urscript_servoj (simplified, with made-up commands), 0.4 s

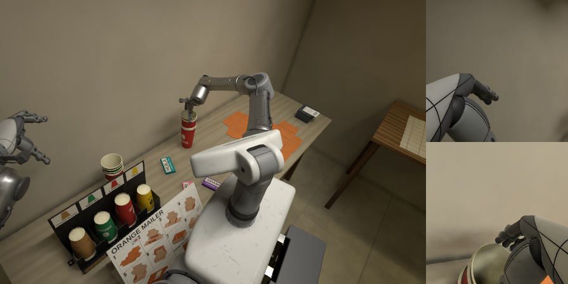R joints 65 89 -92 70 -105 38 -113, 611 -684 252, 7 5 -100, 62 -79 0, 99, tips 9 -6 134, 25 108 135, 7 110 135, -11 111 132. L joints 63 59 -29 122 80 -52 44, 618 70 628, 8 -61 -79, -73 50 -46, 104, tips 9 10 133, 25 -109 136, 7 -113 136, -11 -44 71. Torso joints 882. Base. Camera 17 325 1164, 28 -67 -69, -87 -48 12
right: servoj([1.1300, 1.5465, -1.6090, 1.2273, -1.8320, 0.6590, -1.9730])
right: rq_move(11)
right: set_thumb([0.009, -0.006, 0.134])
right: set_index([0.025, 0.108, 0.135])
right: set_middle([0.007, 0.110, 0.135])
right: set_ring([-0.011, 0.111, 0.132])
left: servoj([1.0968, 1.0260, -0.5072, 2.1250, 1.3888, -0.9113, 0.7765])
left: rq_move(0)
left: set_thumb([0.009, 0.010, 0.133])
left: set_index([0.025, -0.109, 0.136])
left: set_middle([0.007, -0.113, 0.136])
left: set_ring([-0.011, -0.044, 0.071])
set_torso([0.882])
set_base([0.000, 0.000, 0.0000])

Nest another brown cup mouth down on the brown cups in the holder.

right: servoj([1.1264, 1.5424, -1.6098, 1.2251, -1.8369, 0.6557, -1.9682])
right: rq_move(37)
right: set_thumb([0.010, -0.003, 0.134])
right: set_index([0.025, 0.104, 0.136])
right: set_middle([0.006, 0.102, 0.135])
right: set_ring([-0.011, 0.101, 0.132])
left: set_index([0.026, -0.112, 0.135])
set_base([0.000, 0.000, 0.0002])
